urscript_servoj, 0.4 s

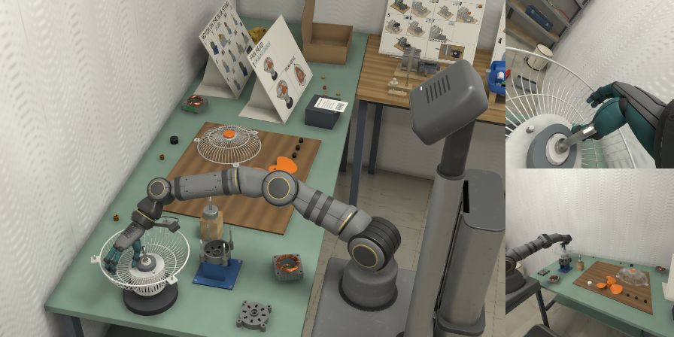R joints 19 68 43 45 11 51 -73, 678 112 140, 13 24 -96, 49 83 27, 51, tips 15 10 105, 18 73 106, 4 73 105. Torso joints 534. Base. Camera 58 1155 1297, 21 -78 -59, -97 -25 -1
servoj([0.3403, 1.1787, 0.7530, 0.7910, 0.1991, 0.8841, -1.2799])
rq_move(94)
set_thumb([0.015, 0.010, 0.105])
set_index([0.018, 0.073, 0.106])
set_middle([0.004, 0.073, 0.105])
set_torso([0.534])
set_base([0.000, 0.000, 0.0000])

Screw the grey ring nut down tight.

servoj([0.5336, 1.0738, 0.8028, 1.0553, 0.2381, 0.8272, -1.3764])
rq_move(75)
set_thumb([0.011, 0.004, 0.105])
set_base([0.000, 0.000, 0.0003])
